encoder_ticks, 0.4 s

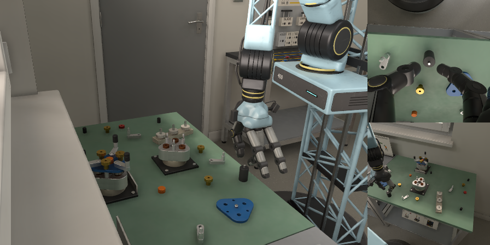R joints -20 29 13 140 -30 12 -42, 408 216 86, 0 0 -100, -23 97 0, 29, tips 0 -27 176, 30 124 157, 0 25 178, -30 124 157. Torso joints 480. Base. Camera 792 1020 562, -21 -89 -40, -98 22 2
1816,2380,2192,3645,1706,2188,1565,29,0,-27,176,30,124,157,0,25,178,-30,124,157,480,0,0,2048

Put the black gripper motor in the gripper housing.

1812,2383,2188,3645,1704,2185,1567,29,0,-26,176,30,124,157,0,25,178,-30,124,157,480,0,0,2048
